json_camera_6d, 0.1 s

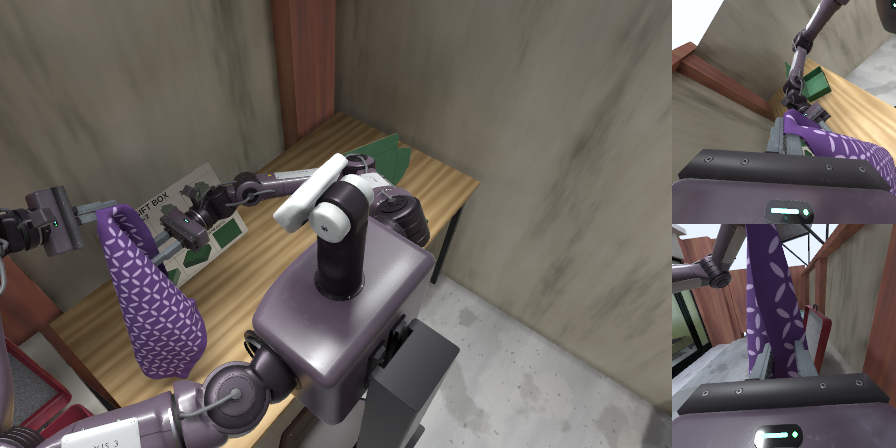R -412 72 978, -61 60 -52, -80 -47 38, 30. L -426 -30 825, 57 -28 78, 27 95 14, 2. Base. Camera 2073, 1 -64 -77
{"right": {"position": [-0.412, 0.072, 0.978], "rotation": [0.016, -0.642, -0.767, -0.796, -0.473, 0.379], "gripper": 0.030}, "left": {"position": [-0.426, -0.030, 0.825], "rotation": [0.777, -0.133, -0.615, 0.272, 0.952, 0.139], "gripper": 0.002}, "base": [0.000, 0.000, 0.000]}

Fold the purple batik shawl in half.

{"right": {"position": [-0.414, 0.085, 0.994], "rotation": [0.015, -0.642, -0.767, -0.796, -0.472, 0.380], "gripper": 0.030}, "left": {"position": [-0.425, -0.031, 0.825], "rotation": [0.777, -0.133, -0.615, 0.271, 0.953, 0.137], "gripper": 0.000}, "base": [0.000, 0.000, 0.000]}
